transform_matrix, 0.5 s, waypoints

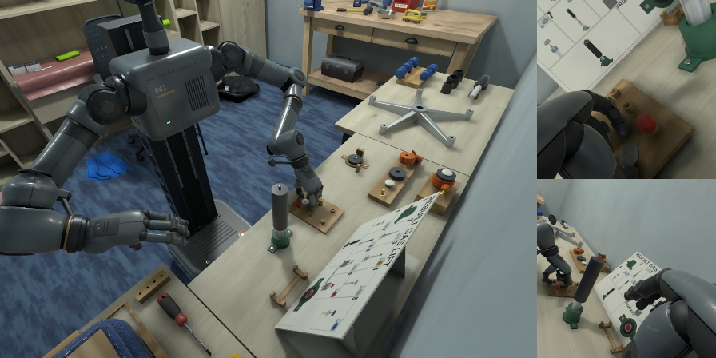R 507 -319 1042, 5 42 -91, 58 73 37, 96, tips 17 -13 122, 29 106 123, 6 107 125, -18 107 121. L 534 155 787, 2 -1 -100, -99 16 -2, 18, tips 18 -22 107, 26 -70 109, 6 -44 75, -13 -40 67. Base. Camera 925 -381 1525, -53 49 -69, 70 71 -4
right matrix: -0.817 0.575 0.047 0.507 0.539 0.732 0.417 -0.319 0.205 0.365 -0.908 1.042; gripper: 0.096; thumb: 0.017 -0.013 0.122; index: 0.029 0.106 0.123; middle: 0.006 0.107 0.125; ring: -0.018 0.107 0.121
left matrix: -0.161 -0.987 0.024 0.534 -0.987 0.161 -0.006 0.155 0.002 -0.025 -1.000 0.787; gripper: 0.018; thumb: 0.018 -0.022 0.107; index: 0.026 -0.070 0.109; middle: 0.006 -0.044 0.075; ring: -0.013 -0.040 0.067
base: 0.000 0.000 0.000

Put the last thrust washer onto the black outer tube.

right matrix: -0.817 0.575 0.046 0.507 0.539 0.732 0.417 -0.319 0.206 0.365 -0.908 1.041
left matrix: -0.161 -0.987 0.025 0.534 -0.987 0.161 -0.005 0.156 0.001 -0.025 -1.000 0.786; gripper: 0.007; thumb: 0.018 -0.028 0.107; index: 0.026 -0.060 0.109
